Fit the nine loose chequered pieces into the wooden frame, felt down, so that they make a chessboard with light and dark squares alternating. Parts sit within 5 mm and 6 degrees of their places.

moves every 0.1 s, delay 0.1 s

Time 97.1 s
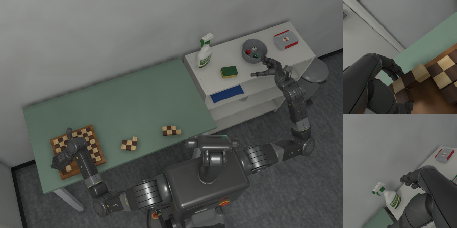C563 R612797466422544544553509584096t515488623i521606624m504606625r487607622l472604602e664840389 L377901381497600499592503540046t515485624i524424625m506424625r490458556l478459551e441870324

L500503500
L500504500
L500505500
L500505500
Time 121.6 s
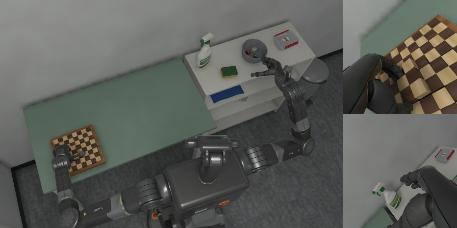C563 R612797466422544544553509584096t515488623i521606624m504606625r487607622l472604602e664840389 L381904392501600503541502409046t515486624i523425626m507425625r490457556l478458551e418834300

L500499500500500500500t503482497i500509498
hold
hold
L500500501
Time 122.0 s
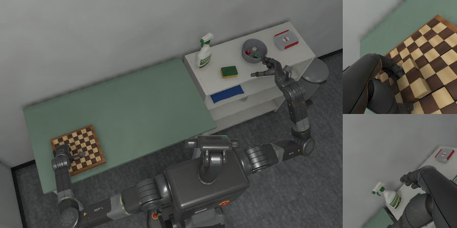C563 R612797466422544544553509584096t515488623i521606624m504606625r487607622l472604602e664840389 L381904392501600503541502409046t516486624i524425625m507425625r490457556l478458551e418834300

hold
hold
L500497501
L500494501
L500492500
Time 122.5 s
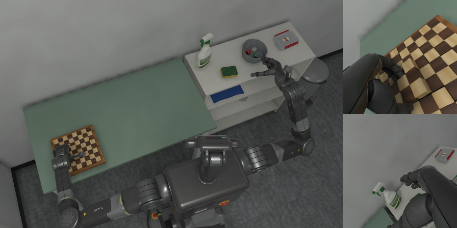C563 R612797466422544544553509584096t515488623i521606624m504606625r487607622l472604602e664840389 L381904392501600503541502409046t516486624i524425625m507425625r490457556l478458551e418834300

L500492500
L500494500
hold
L500499501t500482498m499509498
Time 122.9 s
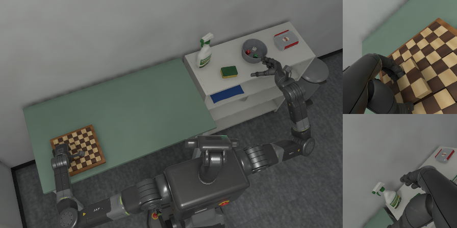C563 R612797466422544544553509584096t515488623i521606624m504606625r487607622l472604602e664840389 L381901392501600503541502409046t516486624i524425625m507425625r490457556l478458551e417832299

hold
hold
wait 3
L501499500
hold
